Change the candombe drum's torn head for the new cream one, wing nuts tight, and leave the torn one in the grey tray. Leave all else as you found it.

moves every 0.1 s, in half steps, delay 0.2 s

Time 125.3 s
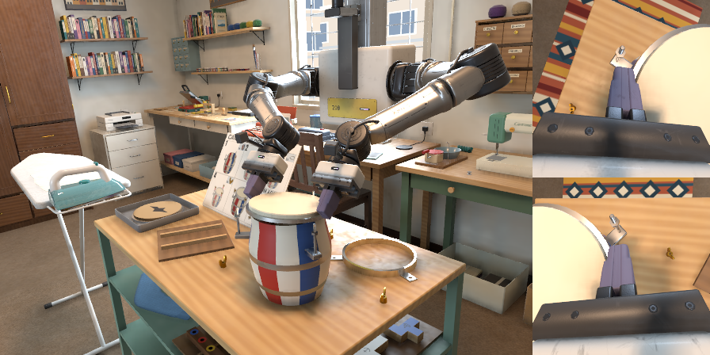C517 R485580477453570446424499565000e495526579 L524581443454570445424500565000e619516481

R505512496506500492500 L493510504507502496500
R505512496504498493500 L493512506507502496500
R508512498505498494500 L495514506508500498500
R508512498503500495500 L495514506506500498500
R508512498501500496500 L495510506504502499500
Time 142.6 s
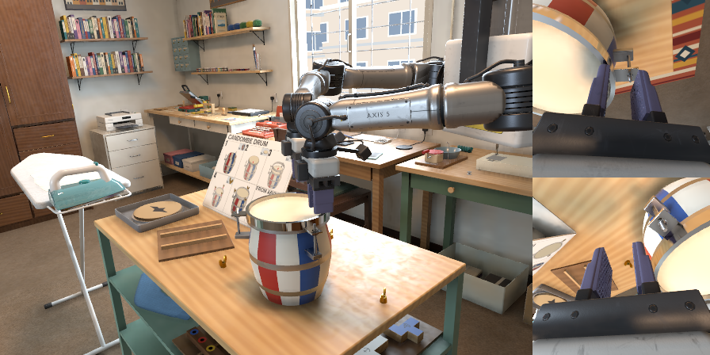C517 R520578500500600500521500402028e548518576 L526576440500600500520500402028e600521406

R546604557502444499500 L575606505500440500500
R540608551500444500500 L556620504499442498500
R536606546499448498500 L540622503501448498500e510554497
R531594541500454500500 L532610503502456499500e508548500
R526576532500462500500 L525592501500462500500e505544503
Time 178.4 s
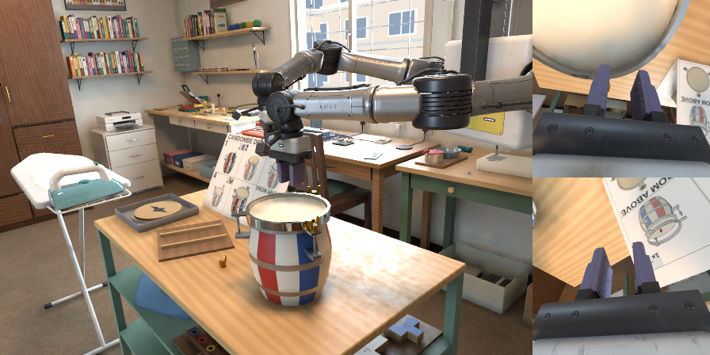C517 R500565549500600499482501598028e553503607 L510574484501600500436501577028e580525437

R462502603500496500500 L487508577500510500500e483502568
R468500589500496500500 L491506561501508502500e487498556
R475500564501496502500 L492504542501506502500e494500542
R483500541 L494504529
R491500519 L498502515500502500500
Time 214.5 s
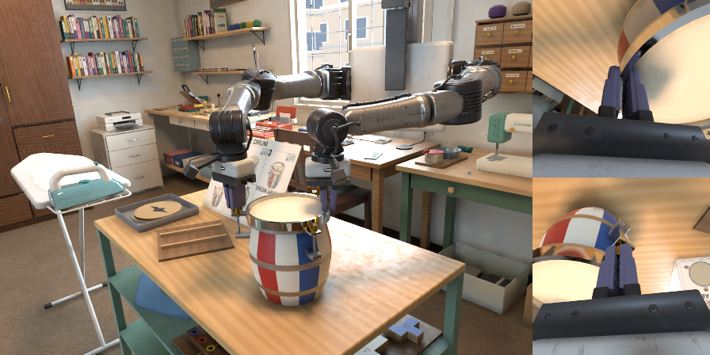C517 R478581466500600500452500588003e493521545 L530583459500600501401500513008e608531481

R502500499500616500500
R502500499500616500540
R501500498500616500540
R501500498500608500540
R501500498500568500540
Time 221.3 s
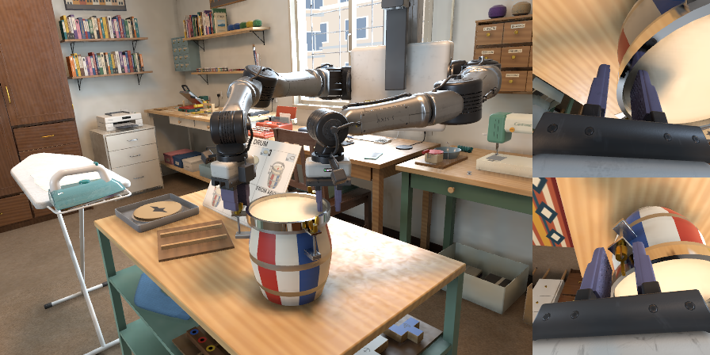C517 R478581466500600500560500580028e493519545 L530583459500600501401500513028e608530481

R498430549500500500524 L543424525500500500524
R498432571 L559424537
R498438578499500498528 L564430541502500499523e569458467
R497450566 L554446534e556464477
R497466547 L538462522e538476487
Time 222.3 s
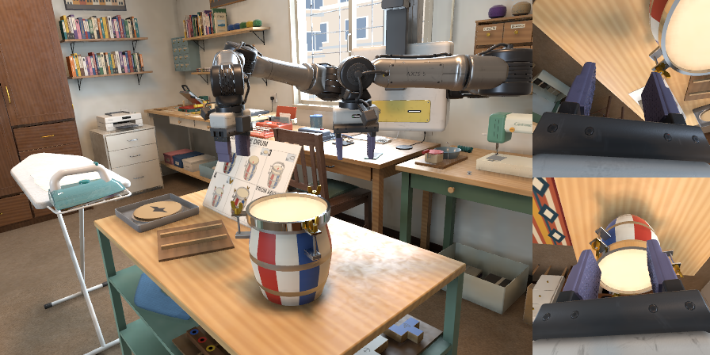C517 R477557486500600499560500580056e479501567 L547557470500600501401500513056e628516471

hold
hold
hold
hold
hold
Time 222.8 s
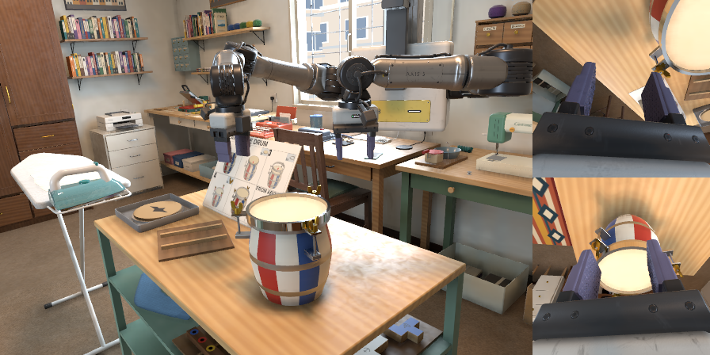C517 R477557486500600500560500580056e479501567 L547557470500600501401500513056e628516471

hold
hold
hold
hold
hold
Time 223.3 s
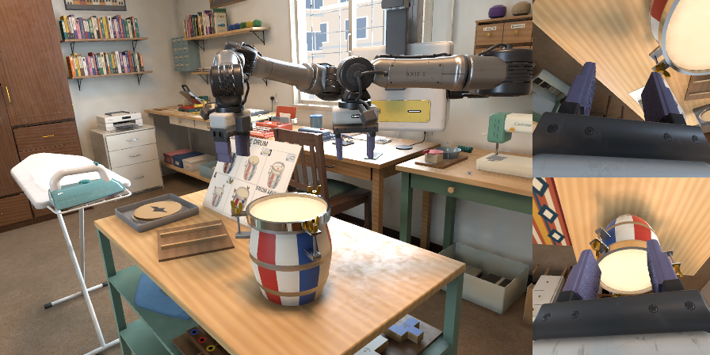C517 R477557486500600500560500580056e479501567 L547557470500600501401500513056e628516471

done
